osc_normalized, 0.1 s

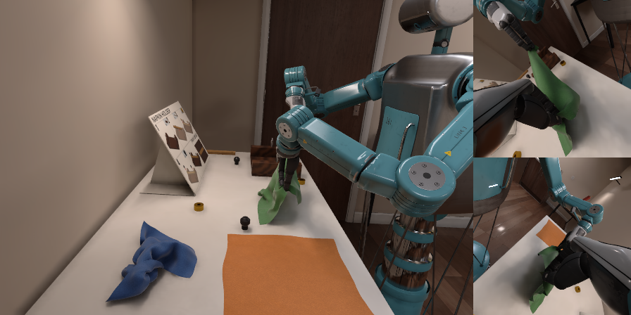R 406 -91 206, 0 0 -100, 7 100 0, 0, tips 16 38 124, 17 50 125, 3 48 125. L 462 103 115, 0 0 -100, -3 100 0, 0, tips 14 -38 125, 18 -51 126, 4 -52 125. Base. Camera 605 895 436, 0 -95 -30, -100 -2 4

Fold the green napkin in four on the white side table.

[-0.031, 0.005, -0.018, 0.000, 0.000, 0.000, 1.00, 0.000, 0.000, 0.000, 0.000, 0.000, 0.000, 0.000, 0.000, 0.000, -0.031, 0.005, -0.016, 0.000, 0.000, 0.000, 1.00, 0.000, 0.000, 0.000, 0.000, 0.000, 0.000, 0.000, 0.000, 0.000, 0.000, 0.000, 0.000]
